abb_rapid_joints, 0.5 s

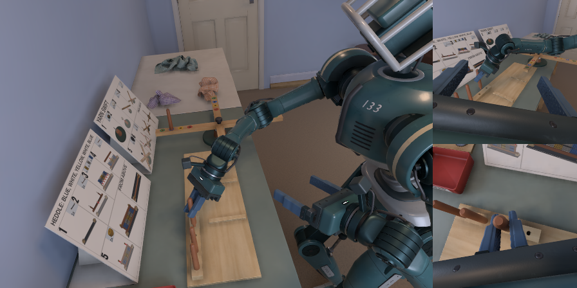R joints 64 10 -67 82 -143 71 38, 593 54 121, 57 29 -77, 46 -89 0, 14. L joints -6 29 36 142 -76 71 -43, 337 208 308, 54 -84 -7, -82 -51 -25, 110. Torso joints 380. Base. Camera 519 696 786, -3 -82 -57, -99 9 -8
T_ROB_R: MoveAbsJ [63.7,9.8,-67.1,82.2,-142.7,70.8,38.0], vmax, fine, tool0;
T_ROB_R: g_MoveTo 14.2;
T_ROB_L: MoveAbsJ [-6.4,28.7,35.8,142.4,-75.7,71.5,-43.2], vmax, fine, tool0;
T_ROB_L: g_MoveTo 110.0;
Set_torso [380.4];
Set_base [0.0,0.0,0.0];

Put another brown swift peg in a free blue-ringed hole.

T_ROB_R: MoveAbsJ [63.4,26.0,-61.0,100.3,-139.7,80.8,44.1], vmax, fine, tool0;
T_ROB_R: g_MoveTo 0.3;
Set_base [0.0,-0.1,0.0];
